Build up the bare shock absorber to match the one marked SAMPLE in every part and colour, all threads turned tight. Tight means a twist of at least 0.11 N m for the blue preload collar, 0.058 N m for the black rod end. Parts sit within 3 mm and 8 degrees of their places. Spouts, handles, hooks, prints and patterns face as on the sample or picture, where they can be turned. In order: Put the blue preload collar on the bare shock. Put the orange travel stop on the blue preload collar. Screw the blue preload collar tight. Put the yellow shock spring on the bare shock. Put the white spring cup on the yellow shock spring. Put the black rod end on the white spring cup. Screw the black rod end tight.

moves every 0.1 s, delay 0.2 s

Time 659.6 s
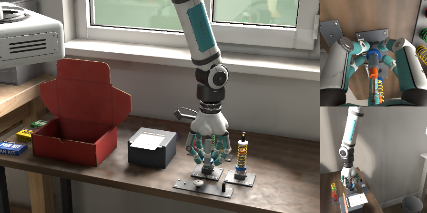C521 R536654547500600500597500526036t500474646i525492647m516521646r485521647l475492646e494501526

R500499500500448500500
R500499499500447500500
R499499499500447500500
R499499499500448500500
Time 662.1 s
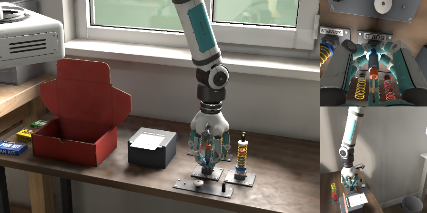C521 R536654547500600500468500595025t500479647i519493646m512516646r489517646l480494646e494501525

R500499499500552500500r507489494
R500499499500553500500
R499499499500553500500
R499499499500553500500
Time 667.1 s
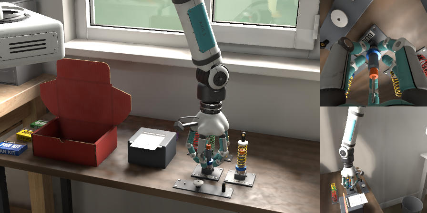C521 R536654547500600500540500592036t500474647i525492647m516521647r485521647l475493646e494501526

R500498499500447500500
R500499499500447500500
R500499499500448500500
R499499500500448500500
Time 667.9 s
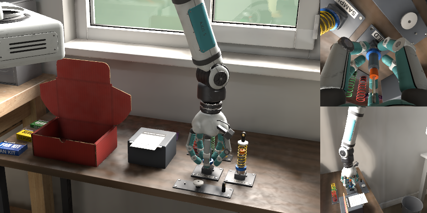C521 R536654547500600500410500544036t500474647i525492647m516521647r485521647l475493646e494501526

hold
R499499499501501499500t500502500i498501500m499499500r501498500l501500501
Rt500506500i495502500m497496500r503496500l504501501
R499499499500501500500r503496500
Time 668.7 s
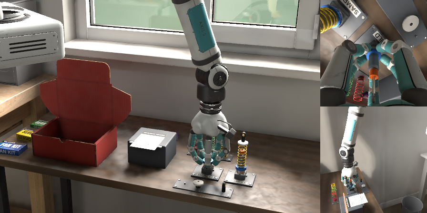C521 R536654547500600500412500547027t500479648i521493647m513517647r487517647l479494647e494501526

R499500499500553500500t500510495i489504494m493491494r507490493l511503493
R499499499500553500500t500510495i489504494m493490494r507489493l513503493
R499499499500552500500
R499499499500552500500m493491494l512502494
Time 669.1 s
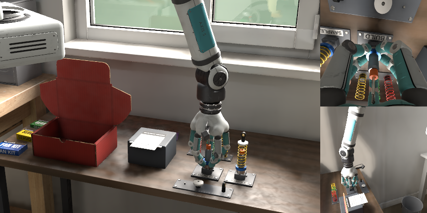C521 R536654547500600500469500595025t500479647i519494646m512516646r488517647l480494646e494501526

R499499499500553500500
R499499499501553500500
R499499499501553500500
R500499499500553500500
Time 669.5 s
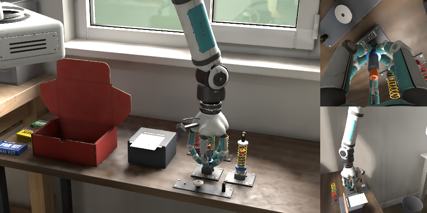C521 R536654547500600500546500589025t500480646i519494646m512516646r488517646l480494646e494501526

R500499499500552500500
R499499499500552500500
R499499499500553500500
R499499499500553500500
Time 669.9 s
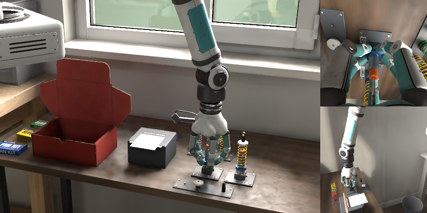C521 R536655547500600500595500530025t500480646i519494646m512516646r488517646l480494646e494501526

R499499499500553500500
R499499499500553500500
R499499499500552500500
R499499499500552499500
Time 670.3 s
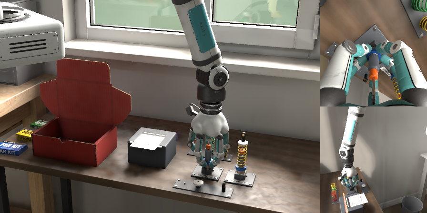C521 R536655547500600500588500452025t500480646i520494646m512516646r488517646l481494646e494501526

R499499499500553499500
R499499499500553500500
R500499499500553500500
R500499499500552500500
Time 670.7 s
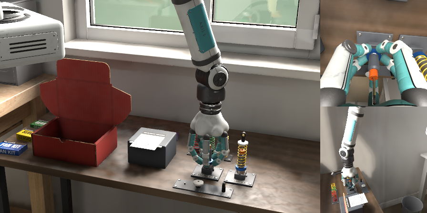C521 R536655547500600500527500404025t500480646i520494646m512516646r488517646l481494646e494501526

R499499499500552500500
R499499499500553500500
R499499499500549499500
R499499499500531499500
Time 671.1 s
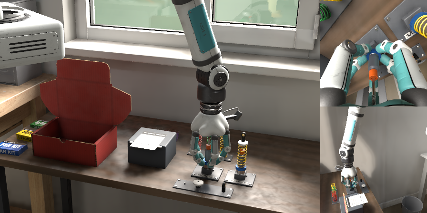C521 R536655547500600500451500413025t500480647i520494646m512516646r488516646l481494646e494501526

R499499499500511500500
hold
hold
Rt500505498i494502497m496496497r503494497l506501497
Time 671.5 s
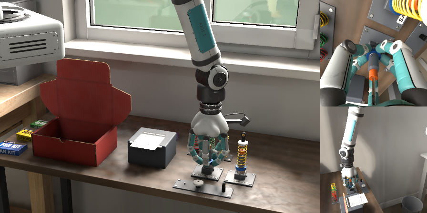C521 R536655547500600500422500437025t500479647i520494646m512516646r488516646l481494646e494501526

R499499499500499500500t500501500i499500500m500499500r501500500l501500500
Rt500499500i501500500m500501500r500501500l499500500
R500499499500499500500m500501500r500501500
Rt500499499i501500499m500501499r499501499l499500499
R499499499500495500500m501501500
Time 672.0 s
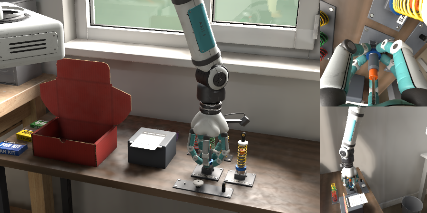C521 R536655547500600500423500437028t500478647i521493647m513517646r488518647l479493647e494501526

R499499499500477500500t500496500i504499500m502503500r498503500l496499500
R500499500500458500500t500496500i503499500m502502500l497499500
R500499500500449500500
R500499499500448500500t500499500m501501500r499501500
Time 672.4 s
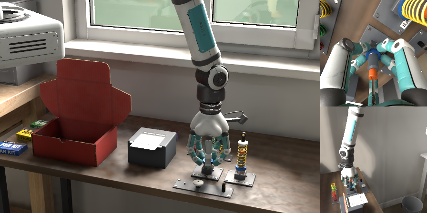C521 R536655547500600500440500420032t500475647i523493646m514519646r486519646l477493646e494501526

R500499499500448500500
R500499499500448500500
R499499499500447500500m500501500l499499500
R499499499500447501500
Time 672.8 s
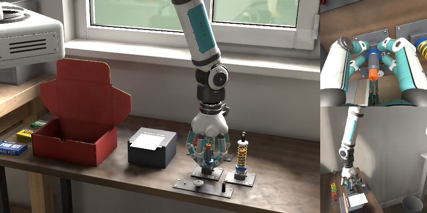C521 R536655547500600500515500401036t500473647i524492646m515520646r485521646l476493646e494501526

R500499499500448501500
R500499499501448500500
R499499500501447500500
R499499500500447500500
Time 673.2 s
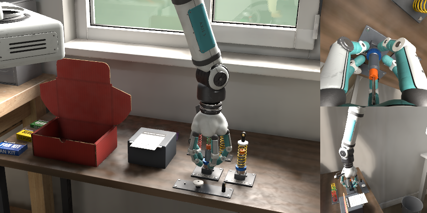C521 R536655547500600500581500441036t500473647i525492646m515521646r485521646l475492646e494501526

R500499499500448500500
R500499499500448500500
R500499499500448500500
R499499499500447500500
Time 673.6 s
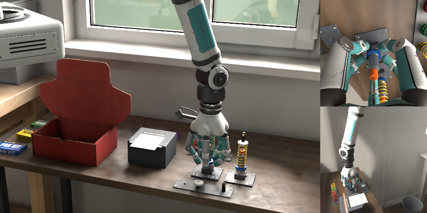C521 R536654547500600500599500516037t500473647i525492646m515521646r485521646l475492646e494501526

R499499499500447500500
R499499499500448500500
R500499499500448500500
R500499499500447500500
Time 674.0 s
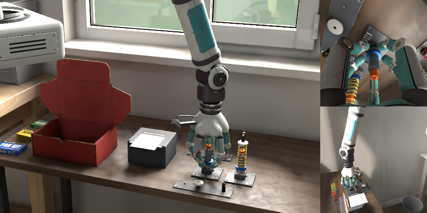C521 R536654547500600500557500582037t500473647i525492646m515521646r485521646l475492646e494501526

R499499500500447500500
R499499500500448500500
R500499499500448500500
R500499499500447500500
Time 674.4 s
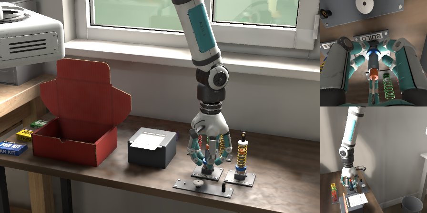C521 R536654547500600500481500598037t500473647i525492646m515521646r485521646l475492646e494501526

R499499499500447500500
R499499499500451500500
R500499499500470500500
R500499499500490500500
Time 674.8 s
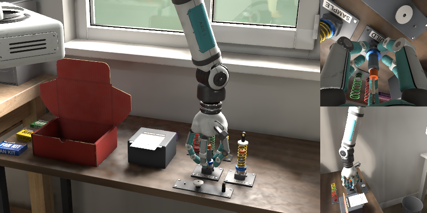C521 R536654547500600500413500549037t500473647i525492646m515521646r485521646l475492646e494501526

hold
hold
Rt500504500i498501500m499498500r502498500l502501500
R499500500t500505500i495502500m497495500r502496500l506502500
R499500500500501500500t500505500i497501500r502496500l509503500
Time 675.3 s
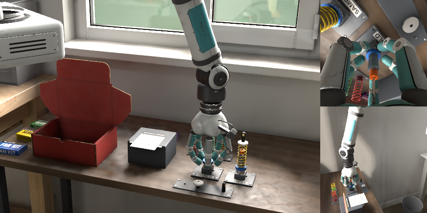C521 R536654547500600500409500541036t500473647i524492646m515521646r485521646l475492646e494501526

R499499499500505500500t500505500i496501500r503496500l504501500
R500499499501523500500t500500499i496501500m497497500r503496500l500500499
R499499499500542500500t500501499i500499500m499500500r501500500l502500499
R499499499500551500500t500505498i496501498m497496498r502496498l507502498
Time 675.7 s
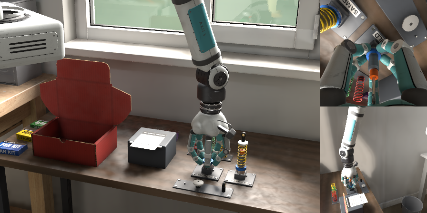C521 R536654547500600500412500548027t500478647i521493647m513517647r488517647l479494647e494501526

R500499499500552499500t500509496i492503495m494493495r505492494l512503495
R500500499500552500500t500510496i489505494m493491494r506489493l515504493
R499499499500553500500m493491494l514503493
R499499499500553500500
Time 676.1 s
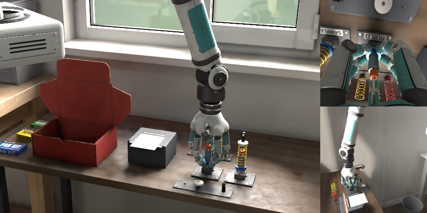C521 R536655547500600500468500595025t500479646i520493646m512516646r489517646l480494647e494501526

R499499499500553500500l513502493
R499499499500553500500
R499499499500552500500
R499499499500552500500
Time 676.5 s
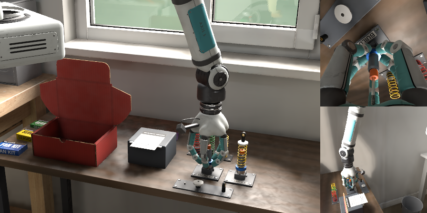C521 R536655547500600500546500589025t500480646i520494646m512516646r489517646l480495647e494501526

R499499499500553500500
R499499499500553500500
R499499499501553499500r505488494l513501494
R499499499500553499500
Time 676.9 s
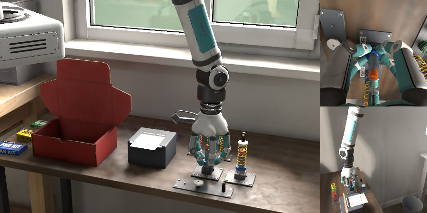C521 R536655547500600500596500529025t500480646i520494646m512516646r489517646l480495646e494501526

R499499499500552500500
R499499499500552500500
R499499499500553500500
R499499499500553500500
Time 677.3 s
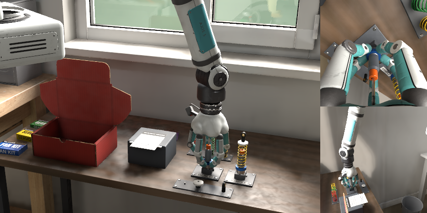C521 R536655547500600500588500453025t500480646i520494646m512516646r488517646l480494646e494501526

R499499499500553500500
R499499499500552499500
R499499499500552499500
R499499500500553500500
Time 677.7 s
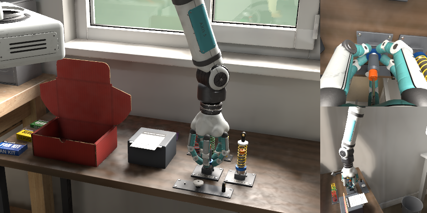C521 R536655547500600500527500404025t500479647i520494646m512516646r488516646l480494646e494502526

R499499500500553500500
R499499499500553500500
R499499499500549499500
R499499500500530500500
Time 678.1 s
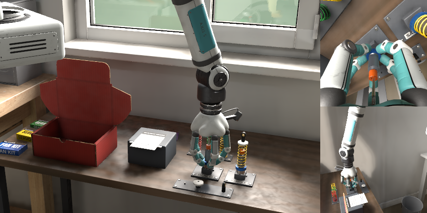C521 R536655547500600500450500413025t500479647i520494646m512516646r488516646l481494646e494502526

R499499500500511500500
hold
Rt500508497i492502497m495493496r503491496l512502495
Rt500506497i494502497m496494496r503493496l509502496
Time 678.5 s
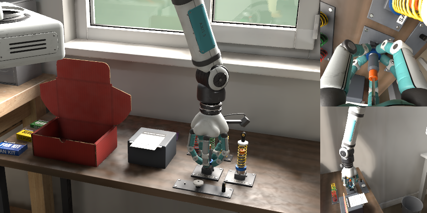C521 R536655547500600500422500438025t500479647i520494646m512516646r488516646l480494646e494501526

R500499499500499500500t500502499i498501499m498498499r501497499l503501499
Rt500500499i500500499m499500500r500501500l499500500
R499499499500499500500t500499500m500501500
Ri501500500m501500500r500500499
R499500500500499500500t500499500i501500500m501501500r499500500l499499500
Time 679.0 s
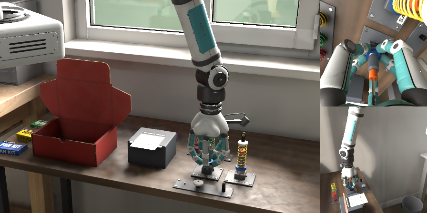C521 R536655547500600500423500437027t500478647i521494646m512517646r488517647l479494647e494501526

R500499500500495500500t500497500i503499500m502502500r498502500l497499500
R500499499500477500500t500496500i504499500m503503500r497503500l496498500
R500499499500458500500i503499500m502502500r498502500
R500499499500450500500i501499500r499502500
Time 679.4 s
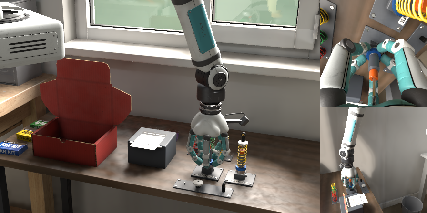C521 R536655547500600500428500431031t500476647i523493646m514519646r486518646l477493647e494502526

R500499499500448500500m500501500
R500499499500447500500
R499499499500447500500m500501500
R499499500500448500500i500500501
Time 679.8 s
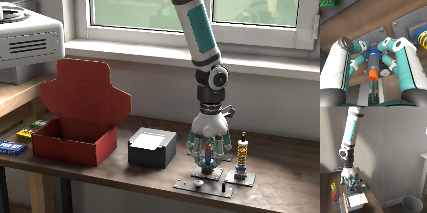C521 R536655547500600500495500400036t500473647i525492646m515521646r485521646l475492647e494502526

R499499500500448501500
R500499499500447501500
R500499499501447500500
R500499499501448500500
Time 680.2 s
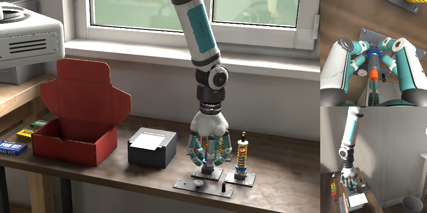C521 R536655547500600499575500434037t500473647i525492647m515521646r485521646l475492647e494502526

R499499499500448500500
R499499499500448500500
R500499499500447500500
R500499499500447500500
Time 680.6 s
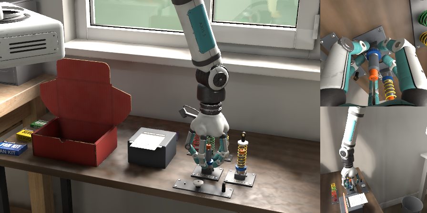C521 R536655547500600500600500497037t500473647i525492647m515521646r485521646l475492647e494501526

R499499499500448500500
R499499499500448500500
R500499500500447500500
R500499500500447500500
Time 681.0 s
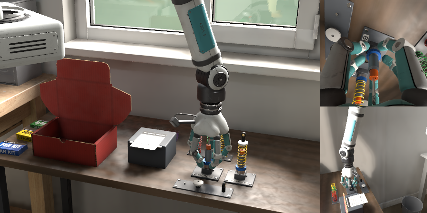C521 R536655547500600500572500569037t500473647i525492647m515521646r485521646l475492647e494501526

R499499499500448500500
R499499499500448500500
R500499499500448500500
R500499499500447500500
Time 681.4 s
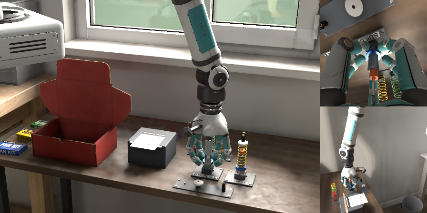C521 R536655547500600500501500600037t500473647i525492647m515521646r485521646l475492647e494501526

R499499499500447500500
R499499499500448500500
R500499500500451500500
R500499500500469500500
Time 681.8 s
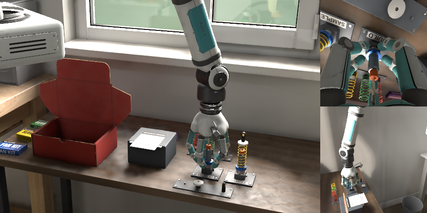C521 R536655547500600500429500571037t500473647i525492647m515521646r485521646l475492647e494501526

hold
hold
hold
Rt500505499i496501499m498497500r501498500l504501499
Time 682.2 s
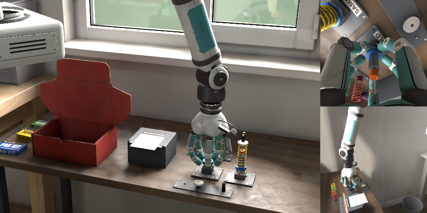C521 R536655547500600500409500540037t500473647i525492647m515521646r485521646l475492647e494501526

R499499498t500506500i495502500m497496501r502497501l506502500
R499499498501501500500i495501500m497496500r502497500
R500499499501505500500t500505500i495501500m497495500r503496500l505502500
R499500499500523500500t500500499i495501500m497496500r503496500l501500500
R499500499500542500500t500501499i498501499m499498499r500499500l502501499
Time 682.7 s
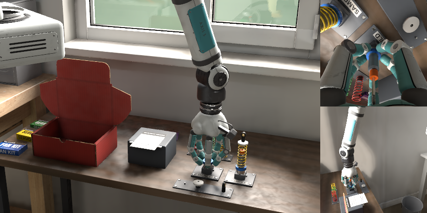C521 R536654547500600500409500542028t500478647i521493647m513518647r487518647l479493647e494501526

R499500499500551500500t500505497i494502496m496495496r503496497l507502496
R500500499500553500500t500509496i490504494m493492494r505492494l512503494
R500500499500552500500t500511495i488505493m491490493r507489493l515503492
R500499499500552500500t500510496l515502493
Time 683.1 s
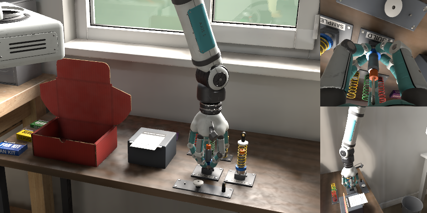C521 R536655547500600500451500587026t500479646i519493647m513516647r488517647l479494647e494501525

R500499499500553500500t500509496
R500499499500553500500
R500499499500553500500
R500499499500553500500
